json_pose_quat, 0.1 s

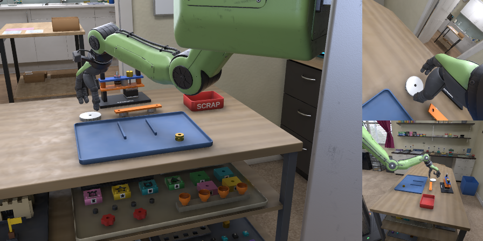R 656 -279 909, 0 0 -100, 94 -33 0, 65, tips 14 6 124, 24 86 125, 6 87 125, -10 42 59. Base. Camera -135 445 1245, 51 -78 -36, -84 -54 -1
{"arm": {"position": [0.656, -0.279, 0.909], "rotation": [0.000, 0.815, 0.580, 0.000], "gripper": 0.065, "thumb": [0.014, 0.006, 0.124], "index": [0.024, 0.086, 0.125], "middle": [0.006, 0.087, 0.125], "ring": [-0.010, 0.042, 0.059]}, "base": [0.000, 0.000, 0.000]}

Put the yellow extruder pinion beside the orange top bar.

{"arm": {"position": [0.656, -0.286, 0.940], "rotation": [0.000, 0.822, 0.569, 0.000], "gripper": 0.060, "thumb": [0.015, 0.010, 0.124], "index": [0.024, 0.081, 0.125], "middle": [0.006, 0.083, 0.125], "ring": [-0.010, 0.040, 0.066]}}
